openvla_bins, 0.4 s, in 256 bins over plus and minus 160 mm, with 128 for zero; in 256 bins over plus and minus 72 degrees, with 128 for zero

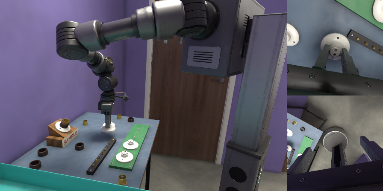R 189 -346 1182, -4 96 26, 84 -11 53, 110. L -174 141 901, -5 96 26, 6 27 -96, 29. Camera 453, 4 -96 -26

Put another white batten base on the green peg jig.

128 128 128 128 128 128 255 186 130 130 131 59 110 0
